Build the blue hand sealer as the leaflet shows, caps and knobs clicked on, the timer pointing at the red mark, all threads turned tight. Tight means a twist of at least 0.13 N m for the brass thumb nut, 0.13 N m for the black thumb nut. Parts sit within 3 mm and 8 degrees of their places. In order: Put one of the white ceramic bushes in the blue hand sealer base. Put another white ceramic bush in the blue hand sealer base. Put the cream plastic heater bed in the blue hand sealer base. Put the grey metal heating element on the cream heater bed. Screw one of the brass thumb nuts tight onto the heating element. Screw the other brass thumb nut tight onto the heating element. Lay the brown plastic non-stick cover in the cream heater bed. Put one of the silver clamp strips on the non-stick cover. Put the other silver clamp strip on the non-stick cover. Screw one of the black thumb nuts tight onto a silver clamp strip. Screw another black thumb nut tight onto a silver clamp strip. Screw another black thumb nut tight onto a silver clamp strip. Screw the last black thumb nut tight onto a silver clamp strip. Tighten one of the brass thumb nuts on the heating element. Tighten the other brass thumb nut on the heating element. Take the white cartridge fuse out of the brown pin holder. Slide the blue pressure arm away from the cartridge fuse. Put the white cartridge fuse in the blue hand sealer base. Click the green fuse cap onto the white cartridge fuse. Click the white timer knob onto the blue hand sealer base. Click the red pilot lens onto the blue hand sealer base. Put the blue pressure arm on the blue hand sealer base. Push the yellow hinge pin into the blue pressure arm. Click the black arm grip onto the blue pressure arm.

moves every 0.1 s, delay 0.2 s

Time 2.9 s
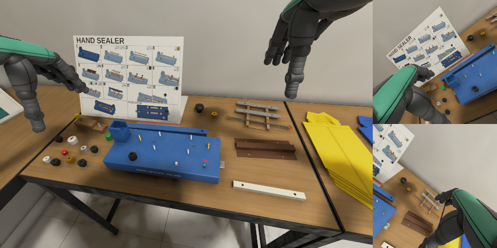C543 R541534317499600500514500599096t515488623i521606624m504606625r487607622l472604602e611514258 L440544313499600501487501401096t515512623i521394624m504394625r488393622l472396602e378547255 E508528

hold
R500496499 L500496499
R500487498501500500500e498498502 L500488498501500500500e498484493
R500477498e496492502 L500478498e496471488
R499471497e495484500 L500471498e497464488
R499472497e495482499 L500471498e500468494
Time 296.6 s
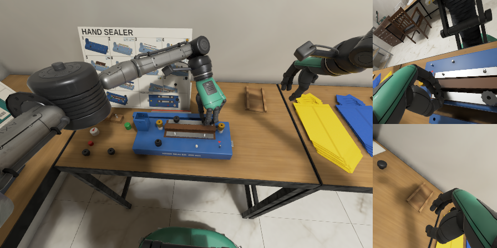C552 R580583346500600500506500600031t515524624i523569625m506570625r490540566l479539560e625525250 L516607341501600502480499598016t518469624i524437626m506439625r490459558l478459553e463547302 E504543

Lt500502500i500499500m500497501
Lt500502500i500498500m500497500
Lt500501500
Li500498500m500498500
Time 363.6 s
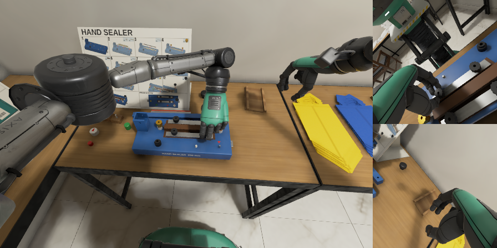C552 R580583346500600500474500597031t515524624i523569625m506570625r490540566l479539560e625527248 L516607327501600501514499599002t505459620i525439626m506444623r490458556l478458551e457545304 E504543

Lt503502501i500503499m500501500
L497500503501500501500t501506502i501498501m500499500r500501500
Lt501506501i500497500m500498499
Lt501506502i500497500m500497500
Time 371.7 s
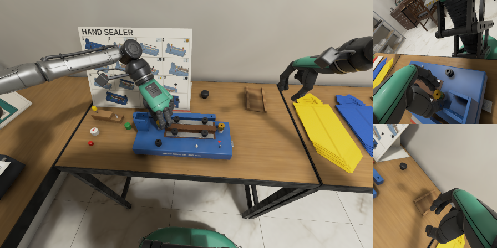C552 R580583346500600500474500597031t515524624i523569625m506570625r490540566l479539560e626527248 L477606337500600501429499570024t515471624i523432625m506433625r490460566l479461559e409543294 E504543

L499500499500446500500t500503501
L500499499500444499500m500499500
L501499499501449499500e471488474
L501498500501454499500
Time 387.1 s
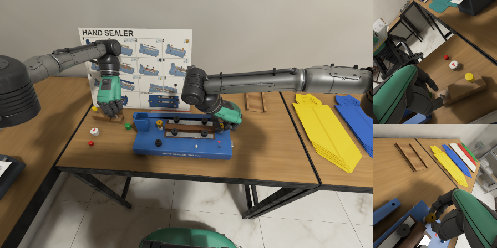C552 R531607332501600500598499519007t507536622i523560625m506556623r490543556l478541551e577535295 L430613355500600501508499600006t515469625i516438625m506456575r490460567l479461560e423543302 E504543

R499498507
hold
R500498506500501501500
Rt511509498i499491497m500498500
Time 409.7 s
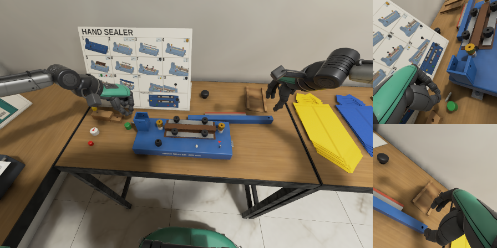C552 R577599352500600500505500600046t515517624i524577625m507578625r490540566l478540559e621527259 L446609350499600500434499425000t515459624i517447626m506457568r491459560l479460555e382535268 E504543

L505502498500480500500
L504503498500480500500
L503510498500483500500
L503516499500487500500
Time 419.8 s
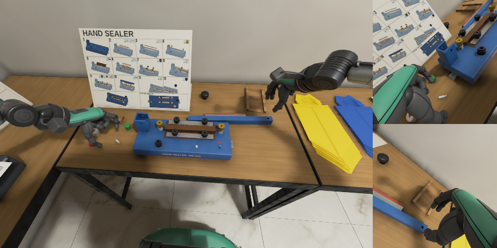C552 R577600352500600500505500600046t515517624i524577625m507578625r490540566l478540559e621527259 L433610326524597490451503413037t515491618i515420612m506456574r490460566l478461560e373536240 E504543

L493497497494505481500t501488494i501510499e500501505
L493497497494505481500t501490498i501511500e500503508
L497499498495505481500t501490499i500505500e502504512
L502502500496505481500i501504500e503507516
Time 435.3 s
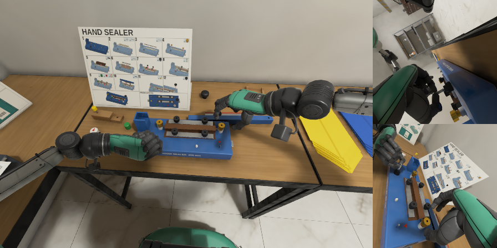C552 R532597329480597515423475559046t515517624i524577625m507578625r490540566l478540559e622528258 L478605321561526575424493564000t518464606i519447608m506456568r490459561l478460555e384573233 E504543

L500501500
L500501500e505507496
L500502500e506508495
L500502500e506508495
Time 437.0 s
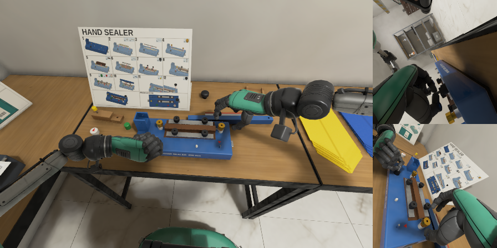C552 R532597329480597515423475559046t515517624i524577625m507578625r490540566l478540559e622528258 L478608321561526575424493564000t518464606i519447608m506456568r490459561l478460555e389580230 E504543

Lt500499500
Lt500501500i500499500
Lt500502500
L500499500t500503500i500498500
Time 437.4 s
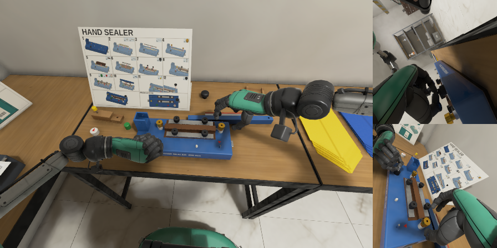C552 R532597329480597515423475559046t515517624i524577625m507578625r490540566l478540559e622528258 L478609320561526575424493564000t518464606i519447608m506456568r490459561l478460555e390580229 E504543

L500493500t500506501i499492500m500500502r500500502l500500501
Rt500497500i500503500m500503500 L500485500t500503500r500501503l500500502
R501500502499502500500t500495500i500505500m500505500 L500477500m500500502
R503501504499505499500 L500472500t499500500i499497500m500500502r500500502l500500502
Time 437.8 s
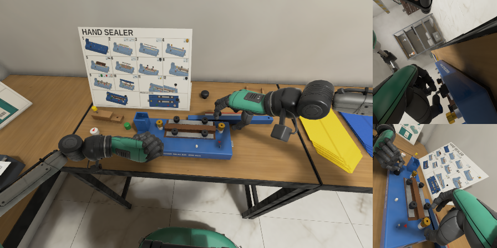C552 R532597329480597515423475559047t515516624i524578625m507578625r490540566l478540559e622528258 L478606320561526575424493564005t518468607i518440608m506457570r490460562l478460556e389579230 E504543

R505503508497509497500 L499467500t499507501i499493500m500500504r500500502e488484506
R506504511496512496500 L498465501498498501500t499509501i499491500m500500502r500500502
R507504515495515496500 L494470504493495504500m500500502
R508504517494517496500 L490478506488492506500t500503499l501501501
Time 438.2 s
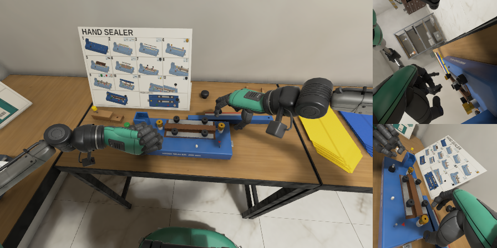C552 R534598332485598514430480568055t515512624i524582625m507582625r490540566l478540559e621528259 L477593321560527576423493563014t517474607i517433608m506457573r490460565l478460558e384572232 E504543

R508504517494517496500 L488487508485490508500t500501499r500500501
R509504517494517496500 L488492508484490508500
R509504517494517496500e491496514 L488495508484490508500
R509505517494517496500e488495516 L488496508484490508500
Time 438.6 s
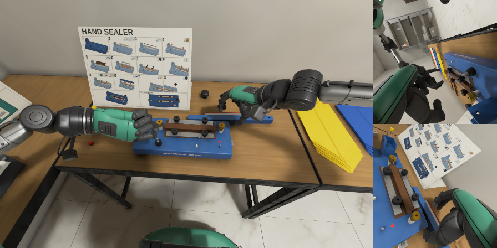C552 R538600339493599508448490585055t515512624i524582625m507582625r490540566l478540559e618529264 L472587324546547575416496554019t517477606i517430608m506457574r490460566l479461559e377556239 E504543

R508505516494517496500 L487495509484490507500
R509504517494517497500 L487494509484490507500
R509506516493517498500 L487496509484490506500
R509505517493517498500 L487495510484490506500
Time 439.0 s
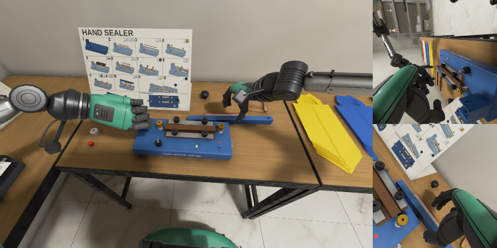C552 R542603346499600499473501596055t515512624i524582625m507582625r490540566l478540559e613528271 L466586328528570566408498540019t517477606i517430608m506457574r490460566l479461559e376548245 E504543

R509504517493516498500 L487496510483490505500
R509506517493516498500 L488496509483490505500
R508515514495513498500 L488496509483490505500
R506523510496510499500e487507513 L487496510483490504500
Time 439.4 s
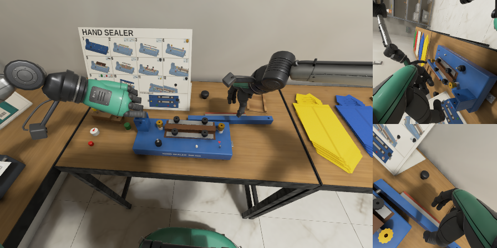C552 R546605352500599489493511599055t515512624i524582625m507582625r490540566l478540559e607528277 L460585331516584552404500528019t517477606i517430608m506457574r490460566l479461559e378554251 E504543

R504523505498506499500e491507509 L487496510483490503500
R501517501e495505505 L487496510483490503500
R500508499 L487496510483490503500
R500503499 L486497510483490502500
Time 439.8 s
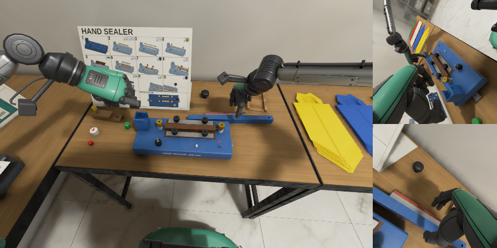C552 R547613354500599486503514599055t515512624i524582625m507582625r490540566l478540559e603530280 L454583334505595532401501514019t517477606i517430608m506457574r490460566l479461559e382557259 E504543

L487497510483490502500
L488498509484491502500
L491498507489493502500
L494498504493495501500
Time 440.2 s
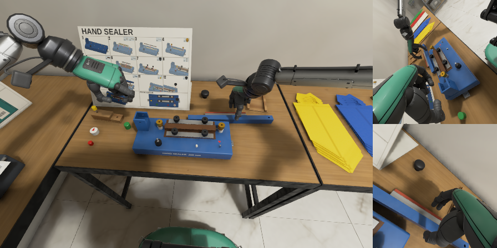C552 R547614354500599486503514599055t515512624i524582625m507582625r490540566l478540559e603531281 L449583337500600508400500500019t517477606i517430608m506457574r490460566l479461559e387559267 E504543

L497499501
hold
L500500500
hold
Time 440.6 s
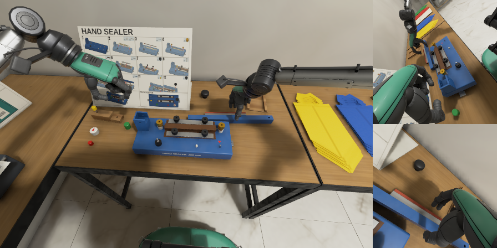C552 R547614354500599486503514599055t515512624i524582625m507582625r490540566l478540559e603531281 L447583338499600501400499495019t517477606i517430608m506457574r490460566l479461559e388559268 E504543

Li500499500
Lt500502504i499496505m500500504
Lt501511513i500485514m499495522
Lt500523517i503474516m498476542
Lt499530511i506473509m498445543
Li506483502m499448526
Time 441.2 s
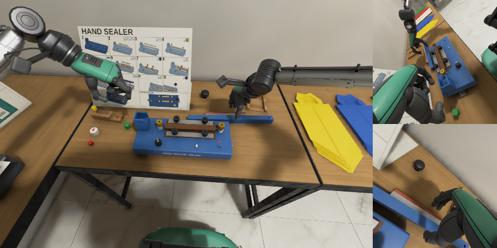C552 R547614354500599486503514599055t515512624i524582625m507582625r490540566l478540559e603531281 L447583338499600502400499495042t518489620i517412623m505451599r490460566l479461559e388559268 E504543

Lt498511499i504492499m503462507
Lt499505499m502484500
hold
hold
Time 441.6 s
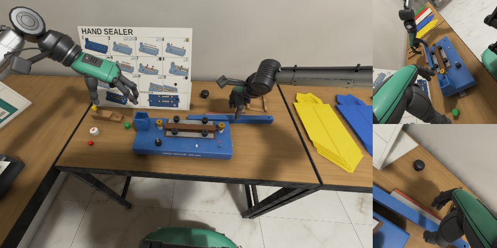C552 R547614354500599486503514599055t515512624i524582625m507582625r490540566l478540559e603531281 L447583338499600502400499495096t515511623i523394624m506396625r490460566l479461559e388559268 E504543

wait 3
Lt500498501i500501500m500501500
L499500501500498500500t500489501i500506501m500506500
L499500502500497500500t500483501i500511501m500512500
L498499503500495500500i501514500m500512500
L497499504500493500500t500489500i501512500m500512500
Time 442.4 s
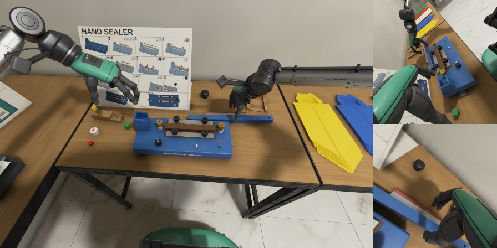C552 R547614354500599486503514599055t515512624i524582625m507582625r490540566l478540559e603531281 L447583338499600501400499493086t515502624i523401625m506400625r490460566l479461559e388559268 E504543

L496500505500491500500t499488500i500512500m500512500
L496500505500490500500t500486500i500514500m500512500
L495499506500489500500t500488500i500513500m500512500
L495500507500488500500t500491500i500511500m500512500
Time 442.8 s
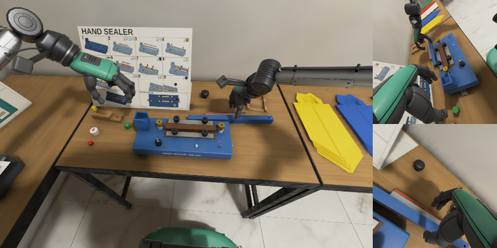C552 R547614354500599486503514599055t515512624i524582625m507582625r490540566l478540559e603531281 L446583340499600501401499483059t515488624i524415625m506414625r490460566l479461559e386558267 E504543

L495502507500488500500t500498500i500505500m500505500
L496506507500489500500t500498500i500503500m500505500
L496512506500490500500m500501500
L496519505500491500500t500494499i500503499m500503499r500500497l500500498
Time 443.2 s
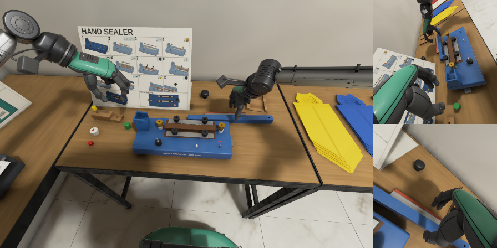C552 R547614354500599486503514599055t515512624i524582625m507582625r490540566l478540559e603531281 L443583343499600501406499467037t515479624i524428625m506426625r490460566l479461559e385557265 E504543

L497526503501494500500t500499500i500501500m500501500r499500500l500500501
L499530501501497500500t500496500i500502500m500503500r500500499l500500499
L500533500t500502501i500499501m500501501r500500501l500500501
L500534500500499500500e501505496
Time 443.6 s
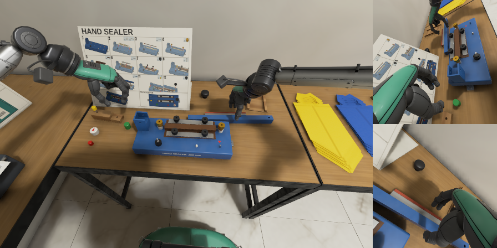C552 R547614354500599486503514599055t515512624i524582625m507582625r490540566l478540559e603531281 L442592344499600501410500457032t515476624i524430625m506428625r490460565l479461559e384559262 E504543

L500533500t500502500i500499500
L499530500
L500527499
L500521500
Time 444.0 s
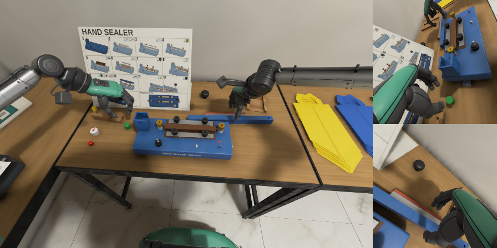C552 R547614355500599486503514599055t515512624i524582625m507582625r490540566l478540559e603531281 L442608345499600501410499456033t515477625i524429625m506429626r490460566l479461559e385563260 E504543

L500515500
L500511500
L500506500
L500502500
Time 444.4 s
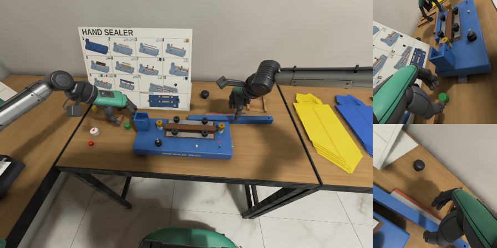C552 R547614355500599486503514599055t515512624i524582625m507582625r490540566l478540559e603531281 L442615345499600501410500456033t515477624i524429625m506429626r490460566l479461559e386565260 E504543

hold
hold
L498499500
L497500500
L497503500
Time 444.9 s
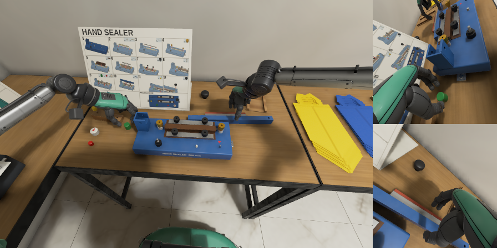C552 R547614355500599486503514599055t515512624i524582625m507582625r490540566l478540559e603531281 L442616345499600501410500456033t515477624i524429625m506429626r490460566l479461559e386565260 E504543

L499506500
L500508500
L500510500t500497500i500502500m500504500
L500509500t500495500i500505500m500506500
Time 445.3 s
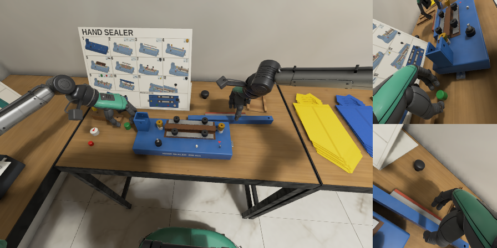C552 R547614355500599486503514599055t515512624i524582625m507582625r490540566l478540559e603531281 L441617345499600501410500456033t515477624i524429625m506429626r490460566l479461559e386566260 E504543

L500507500t500495500m500506500
Lt500495500i500505500m500506500
L500501499t500496500i500505500m500506500
Lt500496500i500505500m500506499
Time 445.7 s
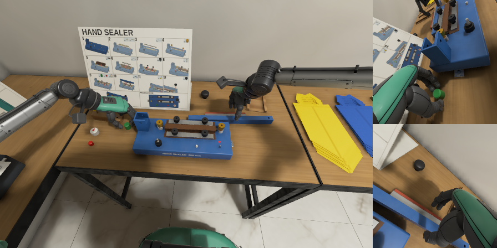C552 R547614355500599486503514599055t515512624i524582625m507582625r490540566l478540559e603531281 L441621345499600501410499456021t515472624i524434625m506436626r490460566l479461559e387567260 E504543

Lt500496500i500505500m501506499
Lt500501500i500503500m500500499
Lt500491497i499503499m500504498
L500498500t501482494i498506497m499507496r500500497l500500497
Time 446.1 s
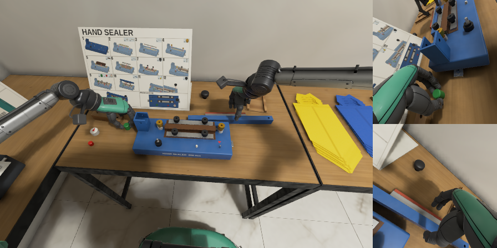C552 R547614355500599486503514599055t515512624i524582625m507582625r490540566l478540559e603531281 L441621345499600501410500456016t515471625i524439626m506440626r490460566l479461559e387567259 E504543

L500496500t502480493i498507497m500509496l501500497
L500493500t502482494i499508497r500500497
L500491500r500500497l501499498
L500489500l500500498
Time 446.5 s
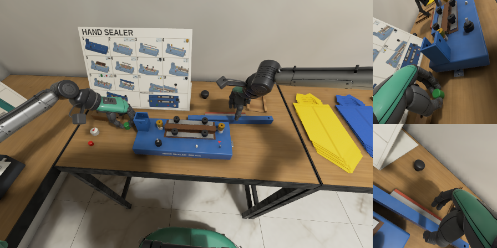C552 R547614355500599486503514599055t515512624i524582625m507582625r490540566l478540559e603531281 L441620345499600501410499456014t515468624i523439625m506440625r490460563l479461557e386566259 E504543

L500490500r500500497l500500498
L500494499m499510496r500500497l500500498
hold
Lt502482494i498509497r500499498l500499498
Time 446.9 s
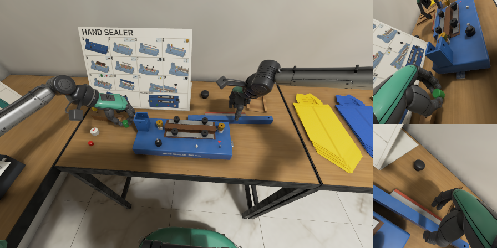C552 R547614355500599486503514599055t515512624i524582625m507582625r490540566l478540559e603531281 L441616345499600501410500456013t515468624i524439625m507440625r490460560l479460554e386565260 E504543

Lt502481494
L500498500
L500492500r499499499l500499499
L500483500
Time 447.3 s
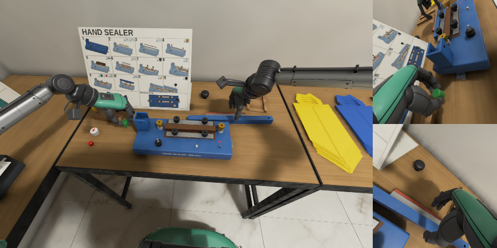C552 R547614355500599486503514599055t515512624i524582625m507582625r490540566l478540559e603531281 L441616345499600501410500456013t516468624i524439625m506441625r491460558l479459552e386565260 E504543

L500467500
L502454500500501500500r500498499
L508448495499503500500
L516451488500505500500
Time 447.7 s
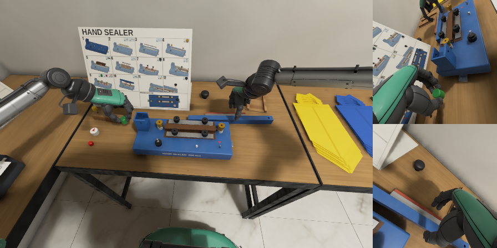C552 R547614355500599486503514599055t515512624i524582625m507582625r490540566l478540559e603531281 L441606345499600501410500456013t516468624i524439625m506441625r490459557l478458551e385562260 E504543

L529465479500508500500
L540481471500511499500t502480493i498510497m499510495
L546493467500513499500e504504506
L547499466500513499500
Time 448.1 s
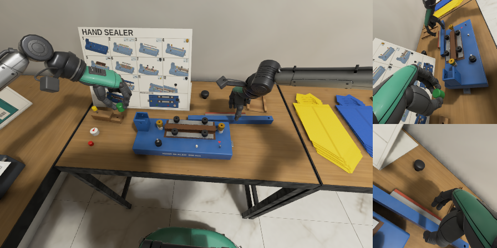C552 R547614355500599486503514599055t515512624i524582625m507582625r490540566l478540559e603531281 L452589337499600502406500466013t516468624i524439625m506441625r490457556l478458551e385559263 E504543

L547502466500513498500
L545505468500513498500
L532519477500510499500
L518531487500505499500
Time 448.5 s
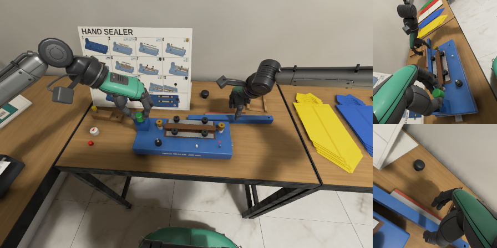C552 R547614354500599486503514599055t515512624i524582625m507582625r490540566l478540559e603531281 L470589325501600502402501482013t516468624i524439625m506441625r490457556l478458551e388563266 E504543

L507531495499502499500
L502521498
L500509500
L500503500
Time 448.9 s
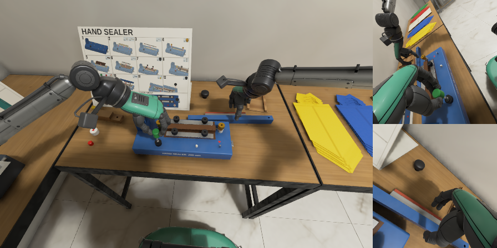C552 R547614354500599486503514599055t515512624i524582625m507582625r490540566l478540559e603531281 L477600320502600501401502490013t516468624i524439625m506441625r490457556l478458551e390568265 E504543

hold
hold
L498499500499500500500
L497500501498500500500
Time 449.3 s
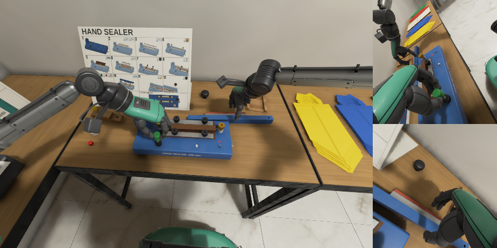C552 R547614354500599486503514599055t515512624i524582625m507582625r490540566l478540559e603531281 L477601320502600501401502490013t516468624i524439625m506441625r490457556l478458551e390568265 E504543

L498502501
L499504500
L500505499
L500505500
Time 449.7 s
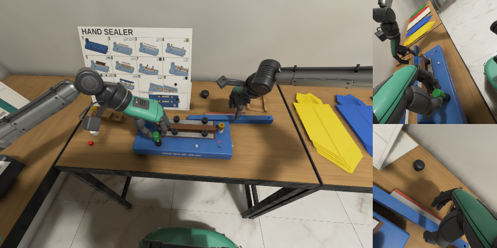C552 R547614354500599486503514599055t515512624i524582625m507582625r490540566l478540559e603531281 L476602320502600500401502490013t516468624i524439625m506441625r490457556l478458551e390568265 E504543

hold
hold
hold
L500503499
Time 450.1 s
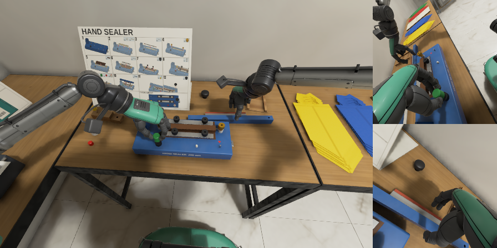C552 R547614354500599486503514599055t515512624i524582625m507582625r490540566l478540559e603531281 L476603321502600500401502490013t516468624i524439625m506441625r490457556l478458551e390568265 E504543

L500506499
L500507500
L500506500t501485495i499508497m500507497
L500504500t500495499i500503499m500502499
Lt500501500i500499500m500499500
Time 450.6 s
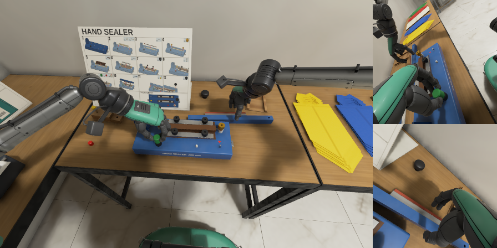C552 R547614354500599486503514599055t515512624i524582625m507582625r490540566l478540559e603531281 L476606320502600499401502490013t516468624i524439625m506441625r490457556l478458551e391569264 E504543

Lt500501500i500498500m500499500
Lt500501500i499498500m500498500
Lt500502500i500498500m500498500
L500499500t500506500i500495500m500493500r500501501l500501501
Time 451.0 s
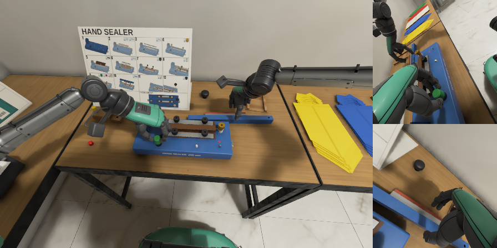C552 R547614354500599486503514599055t515512624i524582625m507582625r490540566l478540559e603531281 L476607320502600500401502490018t515470624i524437625m506439625r490457556l478458551e391569264 E504543

L500494500t500506500i500494500m500492500r500502504l500501504
L501489500t500504500l500501503
L506486500500500501500r500501507l501501505
L511487499500500502500m501499500l501501504
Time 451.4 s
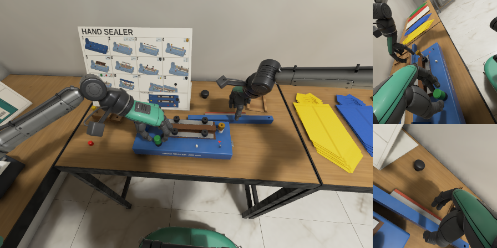C552 R547614354500599486503514599055t515512624i524582625m507582625r490540566l478540559e603531281 L476604321502600500401502490030t515476624i524431625m506431625r490459559l478460554e391569265 E504543

L515492499501500502500r500500504l501501504
L515497500501500502500r500500502l500500502
L510499500l500500501
Lr500500501l500500501
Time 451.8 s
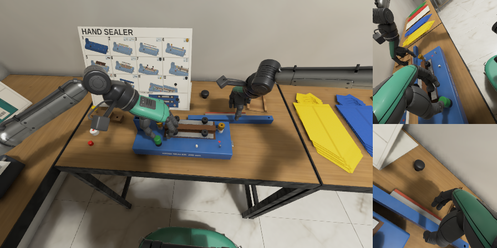C552 R547614354500599486503514599055t515512624i524582625m507582625r490540566l478540559e603531281 L481601321499600501401499489031t515476624i524430625m507430625r490460565l479461559e394570269 E504543

hold
hold
L500502500
L500505501
L500507501
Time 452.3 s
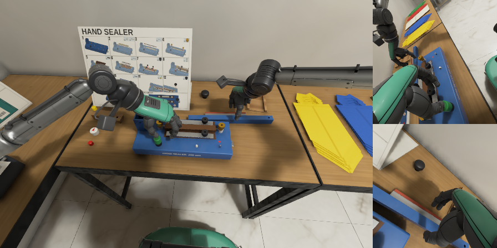C552 R547614354500599486503514599055t515512624i524582625m507582625r490540566l478540559e603531281 L482601321499600501401499489031t515476624i524430625m507430625r490460566l478461560e395570269 E504543

L500507500
L500509499
L500512500500500500500
L500513500
